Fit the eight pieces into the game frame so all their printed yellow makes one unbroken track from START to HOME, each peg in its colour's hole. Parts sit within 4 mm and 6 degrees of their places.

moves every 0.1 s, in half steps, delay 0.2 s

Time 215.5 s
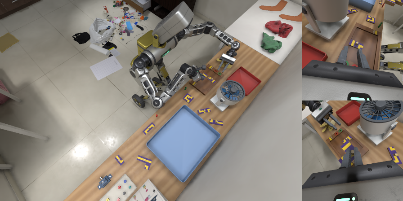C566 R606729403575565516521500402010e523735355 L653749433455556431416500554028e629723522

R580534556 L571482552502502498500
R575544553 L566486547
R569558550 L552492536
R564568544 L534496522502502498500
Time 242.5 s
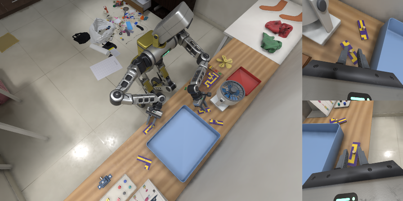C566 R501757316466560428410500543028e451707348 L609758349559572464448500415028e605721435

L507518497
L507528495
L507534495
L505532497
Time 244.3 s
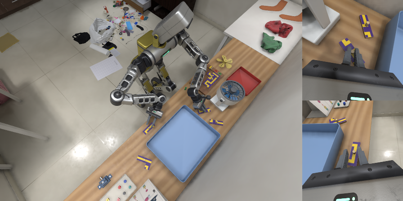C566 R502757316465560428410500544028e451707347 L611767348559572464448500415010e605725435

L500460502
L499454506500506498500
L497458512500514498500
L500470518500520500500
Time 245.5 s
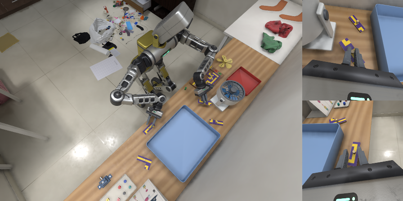C566 R502757316465560428410500544028e451707347 L609754362534572439413500451010e625721458

L494496538502536500500
L494496538502536500500
L494498538500538500500
L494498540500538500500
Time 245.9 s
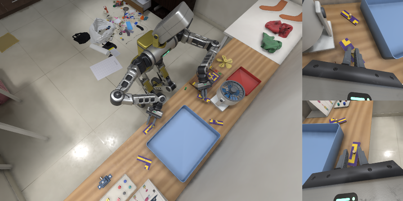C566 R502757316465560428410500544028e451707347 L607753370515572432402500478010e631721471

L494496540500536500500
L494496540500536500500
L496498540500538500500
L496498540500538500500
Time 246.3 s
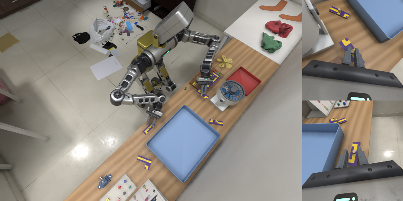C566 R502757316465560428410500544028e451707347 L606752379496572430400500506010e634721484

L498498540502538500500
L499498541502538500500
L501500541500538500500
L503500542500538500500
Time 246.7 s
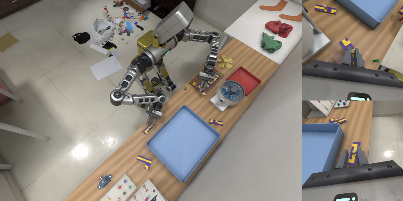C566 R502757316465560428410500544028e451707347 L605751388476572435406499534010e635722493

L503500542500536498500
L503500542500536498500
L505500542500538500500
L505500544500538500500
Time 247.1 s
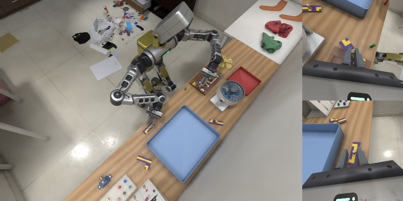C566 R502757316465560428410500544028e451707347 L606751399457572445421500562010e634723499

L505500544500538500500
L507502544500538500500
L507502542500538500500e500498500
L507500542500538500500e501496496
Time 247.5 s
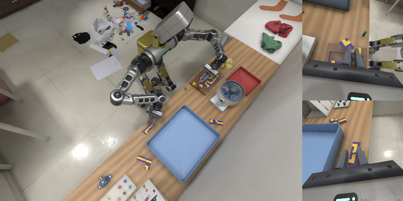C566 R502757316465560428410500544028e451707347 L607751408445572458440500580010e634725501

L510500541500536498500e501496494
L515504536500536498500
L523506527502538500500
L529510518502538500500
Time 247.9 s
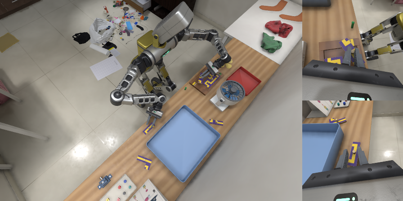C566 R502757316465560428410500544028e451707347 L609752417435572475464501593010e634724500

L534512515500536500500
L534514513500532500500
L529516508500528498500
L519518506500520498500
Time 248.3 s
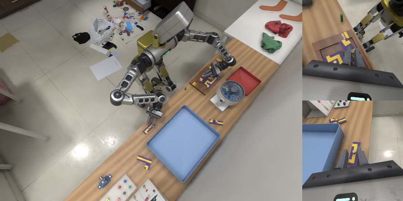C566 R502757316465560428410500544028e451707347 L617755421430571496494500600010e634725492

L509522504500510498500
L504522501
L500518498
L500512500500500500500
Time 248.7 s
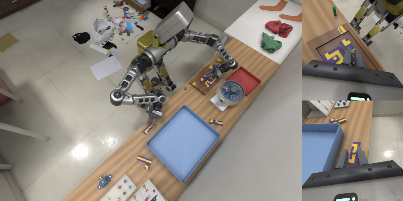C566 R502757316465560428410500544028e451707347 L619759422431572501501500600010e634726489

L500506500
L500504500
hold
L500500500
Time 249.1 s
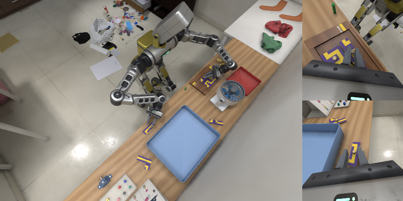C566 R502757316465560428410500544028e451707347 L619760422431572501501500600010e634727489

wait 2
R497508497
R493516492
R493526486 L500504500
R493532484 L500508500
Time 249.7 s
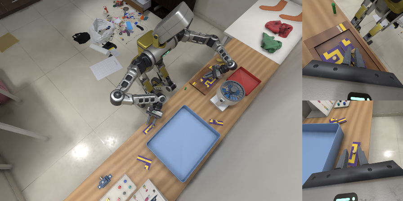C566 R501759316465560428410500543028e451707348 L619760422431572501501500600010e634727489

R494530489 L500510500
R495522493 L500510500
R499514496 L502508500
R500508498 L504508501
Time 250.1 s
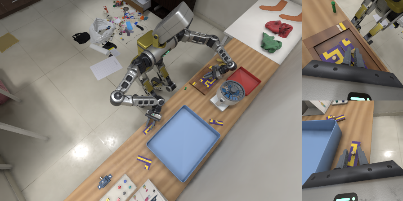C566 R500765313465560428410500544028e451709347 L619762422431572501501500600010e634728489

L502506500
L502504498
hold
hold
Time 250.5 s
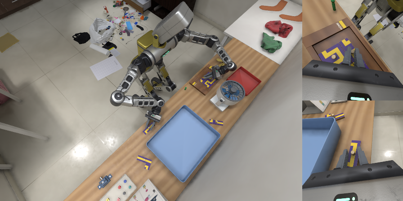C566 R500766312465560428410500544028e451709347 L619764422431572501501500600010e634728489

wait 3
L500502500
hold
hold
R500500500500500500472 L500502500500500500518
hold
hold
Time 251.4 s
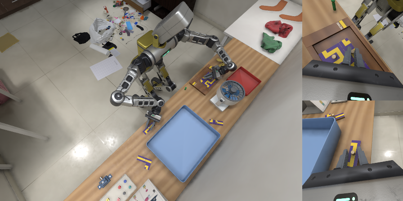C566 R500766312465560428410500544017e451709347 L619764421430572501501500600015e634728488

L500500500
R500496500 L502496500
R500490500 L504490501
R500476500 L506480499500496500500
R502458500500498500500 L509470498500494500500
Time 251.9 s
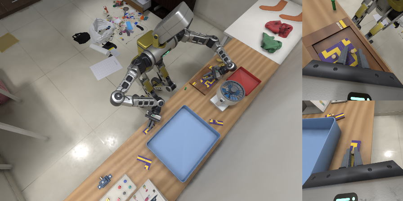C566 R500765312465560428410500543010e451709348 L620763422431572501501500600028e634728488

R514446503500496500500 L513466497500488502500
R531440507500490500500 L516468493499480504500
R555440512500484502500 L518474492499474506500
R577442514500478502500e547460483 L521476490498468508500
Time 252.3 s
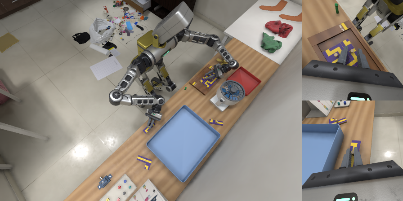C566 R502756313467560427409500541010e450707348 L622757421430571496494500600028e634726490

R590444517500472500500e554454485 L522480490498464508500
R594444518500472500500 L522482490498464508500
R594448520500472500500 L521482488499464506500
R595454526500470500500 L523482489497464505500
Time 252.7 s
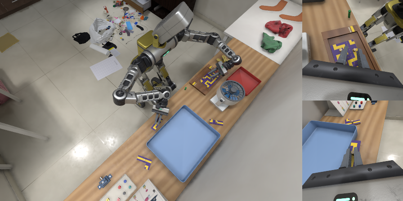C566 R519743317481560422403499524010e462698345 L627752419430567477469500595028e634725496

R594464537498468498500 L525482489497464505500
R592478546500468498500e559470500 L527482489496464507500
R592490557500468500500e565472502 L527484489494466507500e496492536
R591496562500468500500e569478502 L527484489495466505500
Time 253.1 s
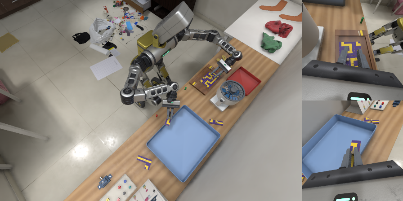C566 R543734325502560420400500498010e475691344 L633747416437563454441500581028e634725503

R590502566500468500500e571484505 L527484489495466505500
R590502566500468498500e570486509 L524488491495468505500
R590500566500468500500 L520490494495474503500
R590498568500468500500 L513492497498484502500
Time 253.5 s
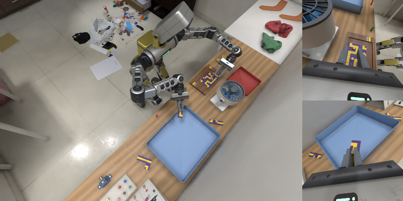C566 R560733338518560422403500477010e491687346 L638745414447559439424500565028e633723511

R590500568500468500500 L509496498500492500500
R590500566500468498500e563494522 L502500498500496500500
R590500568500468498500e562494526 L500500500
R587502570500468500500e560498525
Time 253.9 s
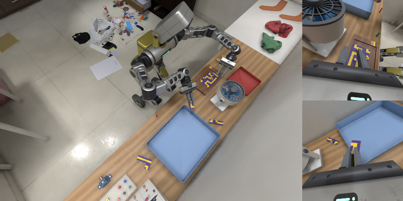C566 R580733354537560429411499454010e506685350 L641743413454558433418500557028e632723513

R581510571502468500500e556506524
R572520575500468500500e552512523
R561534578500468498500e550518523
R550550582500468498500
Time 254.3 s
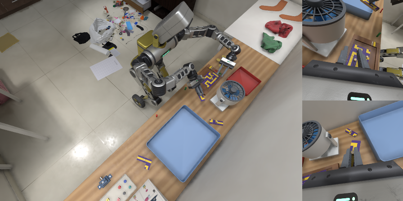C566 R599735370553560440425500434010e520686356 L641743414454558432417500556028e632723513

R544556583500468500500
R541560586500470500500
R536558579500472500500
R529552565500476500500e536526524
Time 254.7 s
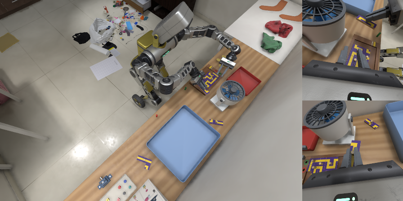C566 R610746389566560454443500418010e531693361 L641743413454558432417500556028e632723513

R521544545502482500500
R511534525
R504526509500496500500
R500520502
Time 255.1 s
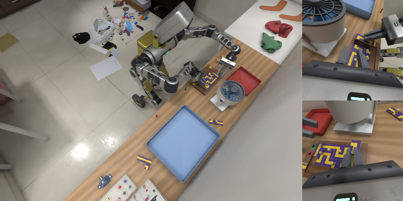C566 R615757401572560465457500410010e537699365 L641743414454558432417500556028e632723513

R500512500
R500506500
hold
hold
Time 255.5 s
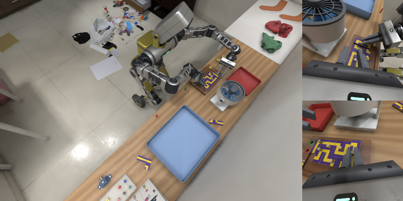C566 R616760402572560466458500409010e538701366 L641743414454558432417500556028e632723513

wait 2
R500500502
R500500502500502500500
R500502502
R500506500
